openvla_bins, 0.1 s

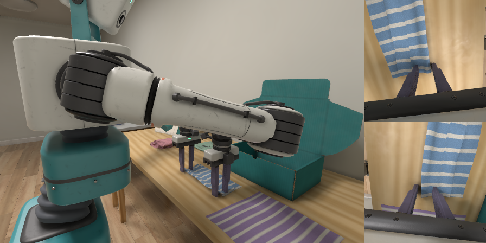R 141 258 693, 1 98 20, 85 -11 51, 39. L 21 220 880, 0 98 20, -84 11 -53, 36. Base. Camera 405, 0 -98 -20

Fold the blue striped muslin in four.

128 128 128 128 128 128 66 128 128 128 128 128 128 65 128 128 128
